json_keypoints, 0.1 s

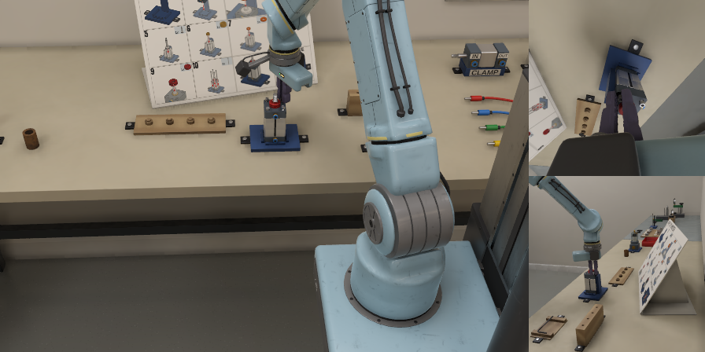R 219 -474 110, 0 0 -100, -51 86 0, 7. Camera 323 706 901, -4 -75 -66, -100 5 1
{"arm": {"points": [219.0, -473.6, 229.7, 225.3, -485.4, 109.7, 211.7, -462.3, 109.7]}}

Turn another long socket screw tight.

{"arm": {"points": [218.7, -473.2, 229.6, 223.1, -491.1, 109.6, 213.2, -455.5, 109.7]}}
